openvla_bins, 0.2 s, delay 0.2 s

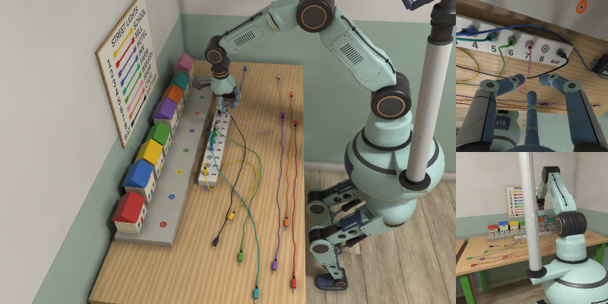R -6 -176 1476, 12 66 74, 40 -72 57, 29, tips 0 -22 147, 19 11 147, -20 11 147. Base. Camera 1790, -2 -72 -69

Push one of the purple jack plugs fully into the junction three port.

140 128 129 130 112 92 51 128 128 128 128 128 128 128 128 128 128 128 128
